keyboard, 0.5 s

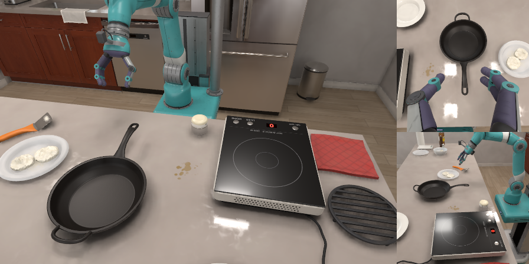R -240 335 636, -10 81 -58, -98 0 18, 61, tips 0 -39 122, 10 37 123, -10 37 123. Camera 605, 0 63 77, 100 1 0

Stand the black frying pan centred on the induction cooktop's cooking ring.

> f49
